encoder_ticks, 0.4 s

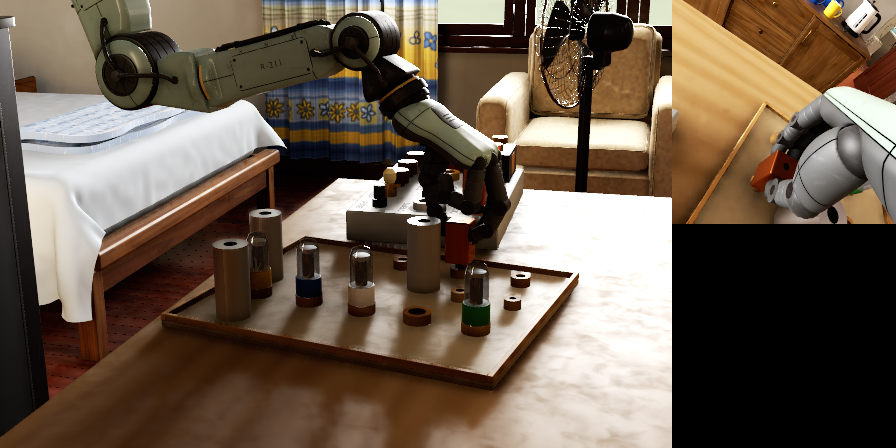R joints 7 17 88 -2 -68 3, 695 -61 75, 0 0 -100, 98 -17 0, 25, tips 19 34 148, 31 77 150, 9 79 149, -13 48 75. Torso joints 737. Camera 911 -1252 433, -29 91 -28, 95 30 -2
2126,2241,3049,2024,1272,2086,25,19,34,148,31,77,150,9,79,149,-13,48,75,737

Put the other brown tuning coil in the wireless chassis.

2073,2250,3131,2003,1180,2117,10,25,76,129,27,53,141,7,58,140,-13,49,70,737
